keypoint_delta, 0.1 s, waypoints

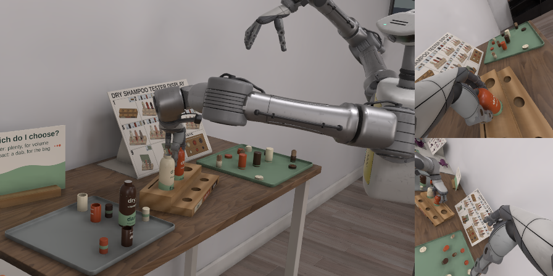R 220 221 1911, 0 100 0, -100 0 2, 104, tips 9 -10 133, 25 112 135, 6 113 135, -11 113 131. L -53 546 1593, 2 100 0, -9 1 -100, 42, tips 14 -21 134, 26 -80 136, 6 -78 135, -11 -46 60. Base. Camera 1497, 2 28 96, 100 -7 0

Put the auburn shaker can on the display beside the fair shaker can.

R500500499499500501499500501t500500500i500500500m500500500r500500500 L500499499498500489500500513t499507500i500493500m500492500r500501504 B500500500
